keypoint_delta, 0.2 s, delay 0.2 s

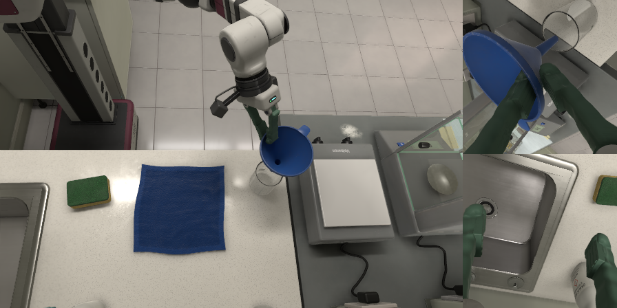R -445 542 168, 0 100 0, 100 0 5, 100. L 155 573 287, 40 81 -44, -54 59 60, 3. Camera 796, 12 92 38, 99 -13 0

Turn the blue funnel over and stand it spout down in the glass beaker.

L500511500502497496497502502
